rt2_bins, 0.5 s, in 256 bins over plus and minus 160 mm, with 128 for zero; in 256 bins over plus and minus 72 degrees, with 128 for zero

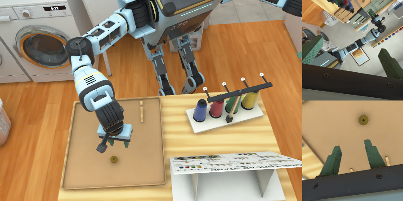R 525 -558 145, 0 -2 -100, -59 -81 2, 46. L 616 184 317, -27 -89 -38, 50 -46 73, 110. Base. Camera 950 -582 1008, -52 21 -83, 46 89 -6

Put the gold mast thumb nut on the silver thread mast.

0 122 95 72 129 129 150 147 128 128 128 128 128 128 0 128 128 128
